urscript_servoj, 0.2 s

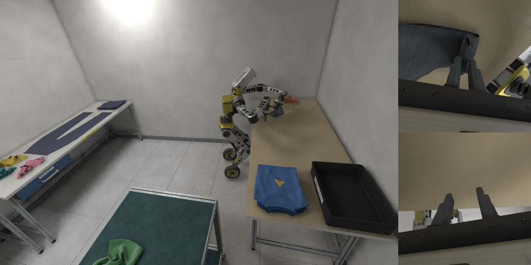R joints 116 79 -96 135 -72 100 -120, 287 -281 931, 0 0 -100, -4 -100 0, 42. L joints 93 9 -98 54 -56 94 -17, 478 15 862, -43 -24 -87, -77 -42 49, 14. Torso joints 299. Base. Camera -172 -1970 1913, -11 84 -54, 99 5 -13
servoj([2.0178, 1.3785, -1.6707, 2.3621, -1.2638, 1.7443, -2.0986]) # right
rq_move(157) # right
servoj([1.6170, 0.1629, -1.7055, 0.9441, -0.9728, 1.6440, -0.2982]) # left
rq_move(222) # left
set_torso([0.299])
set_base([0.000, 0.000, 0.0000])

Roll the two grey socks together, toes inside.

servoj([2.0189, 1.3777, -1.6712, 2.3614, -1.2622, 1.7455, -2.0986]) # right
servoj([1.6825, 0.2081, -1.7394, 1.1556, -1.0514, 1.5335, -0.1632]) # left
